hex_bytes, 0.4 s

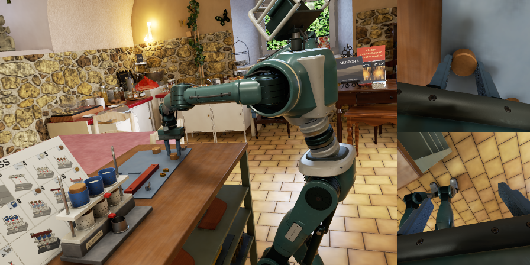R 265 359 1654, 0 100 0, 56 0 83, 110. L -174 447 1430, 0 100 0, -95 0 32, 39. Base. Camera 1341, -3 25 97, 99 13 0

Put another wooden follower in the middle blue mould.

80080080080080080000084A8035F5800800800B33800800800
